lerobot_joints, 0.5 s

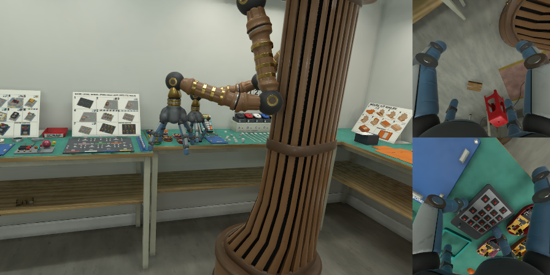R joints -6 33 -50 55 25 -79 -18, 634 96 798, 0 0 -100, 45 89 0, 87, tips 0 -53 179, 135 0 166, 0 53 178, -135 0 166. L joints 11 -25 41 124 17 -104 45, 199 538 915, 0 0 -100, 0 -100 0, 195, tips 0 110 179, 110 0 179, 0 -110 179, -110 0 179. Torso joints 580. Base. Camera -855 1211 1276, 75 -62 -25, -62 -78 7
{"right_j1.pos": -6.4, "right_j2.pos": 33.4, "right_j3.pos": -49.9, "right_j4.pos": 54.7, "right_j5.pos": 25.5, "right_j6.pos": -78.7, "right_j7.pos": -17.5, "right_grip.pos": 44, "right_thumb_x.pos": 0.0, "right_thumb_y.pos": -53.5, "right_thumb_z.pos": 178.6, "right_index_x.pos": 134.7, "right_index_y.pos": 0.0, "right_index_z.pos": 166.1, "right_middle_x.pos": -0.3, "right_middle_y.pos": 52.9, "right_middle_z.pos": 178.2, "right_ring_x.pos": -134.8, "right_ring_y.pos": 0.0, "right_ring_z.pos": 166.0, "left_j1.pos": 10.9, "left_j2.pos": -25.1, "left_j3.pos": 41.2, "left_j4.pos": 123.8, "left_j5.pos": 16.7, "left_j6.pos": -103.7, "left_j7.pos": 44.8, "left_grip.pos": 100, "left_thumb_x.pos": 0.0, "left_thumb_y.pos": 109.8, "left_thumb_z.pos": 178.8, "left_index_x.pos": 109.8, "left_index_y.pos": 0.0, "left_index_z.pos": 178.8, "left_middle_x.pos": 0.0, "left_middle_y.pos": -109.8, "left_middle_z.pos": 178.8, "left_ring_x.pos": -109.8, "left_ring_y.pos": 0.0, "left_ring_z.pos": 178.8, "t1.pos": 579.6, "forward.pos": 0.0, "left.pos": 0.0, "turn_left.pos": 0.0}

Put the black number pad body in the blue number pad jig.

{"right_j1.pos": -5.4, "right_j2.pos": 32.9, "right_j3.pos": -50.0, "right_j4.pos": 57.2, "right_j5.pos": 25.1, "right_j6.pos": -80.5, "right_j7.pos": -17.3, "right_grip.pos": 37, "right_thumb_x.pos": 0.0, "right_thumb_y.pos": -42.6, "right_thumb_z.pos": 175.9, "right_index_x.pos": 120.1, "right_index_y.pos": 0.0, "right_index_z.pos": 174.4, "right_middle_x.pos": -0.2, "right_middle_y.pos": 38.8, "right_middle_z.pos": 174.6, "right_ring_x.pos": -120.1, "right_ring_y.pos": 0.0, "right_ring_z.pos": 174.4, "left_j1.pos": 11.0, "left_j2.pos": -25.2, "left_j3.pos": 41.1, "left_j4.pos": 123.8, "left_j5.pos": 16.7, "left_j6.pos": -103.7, "left_j7.pos": 44.8, "left_grip.pos": 100, "left_thumb_x.pos": 0.0, "left_thumb_y.pos": 109.8, "left_thumb_z.pos": 178.8, "left_index_x.pos": 109.9, "left_index_y.pos": 0.0, "left_index_z.pos": 178.8, "left_middle_x.pos": 0.0, "left_middle_y.pos": -109.9, "left_middle_z.pos": 178.8, "left_ring_x.pos": -109.8, "left_ring_y.pos": 0.0, "left_ring_z.pos": 178.8, "t1.pos": 579.7, "forward.pos": -0.1, "left.pos": 0.0, "turn_left.pos": 0.0}
